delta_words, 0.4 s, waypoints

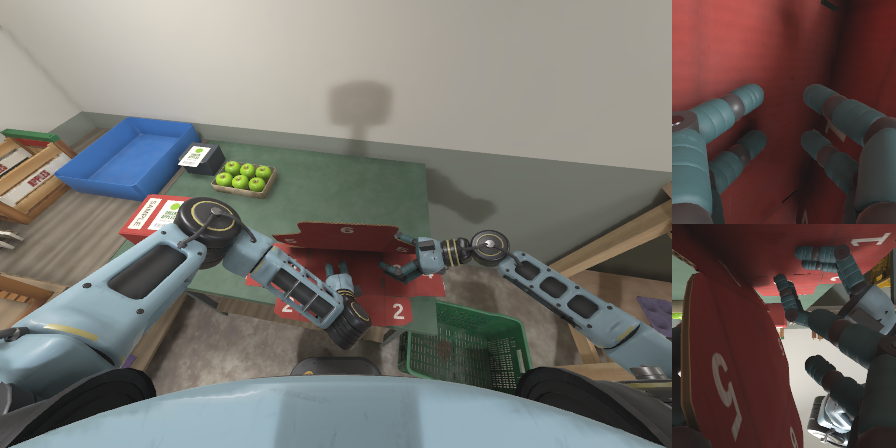R 126 519 253, -86 49 13, -15 -2 -99, 58, tips 19 -51 131, 19 23 129, -19 23 129, -19 -41 132. L -3 610 253, -12 67 74, -10 -74 66, 25, tips 19 20 131, 19 -21 131, -19 -21 131, -19 21 131. Base. Head 0 55. Camera 640, 0 82 58, 100 0 0

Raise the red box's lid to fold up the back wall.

R left 8 up 16 away 25 tipnear 9 cw 5 tipleft 1 open 3t500499500i500503501m500503501r500499500 L down 7 away 2 tipaway 0 open 23t500501500i500478502m500478502r500500500 B500500501
